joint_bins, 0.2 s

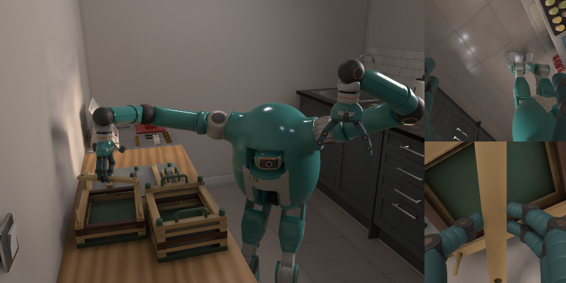R joints 80 95 -44 80 97 -98 -6, 502 -521 990, 6 0 -100, 97 23 6, 20, tips 0 -19 144, 12 18 146, -12 17 146. L joints 140 92 -77 103 -58 115 -41, 399 313 1169, 0 0 -100, 0 -100 0, 126, tips 0 75 145, 12 -74 147, -12 -74 147. Torso joints 412. Base. Camera 1554 371 1552, -87 -38 -31, -39 92 -2

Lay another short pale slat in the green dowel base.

153 99 124 105 112 114 108 10 128 128 128 128 128 128 128 128 128 129 128 128 127 128 129 128 255 128 128 128 128 128 128 128 128 128 127 128 128 128
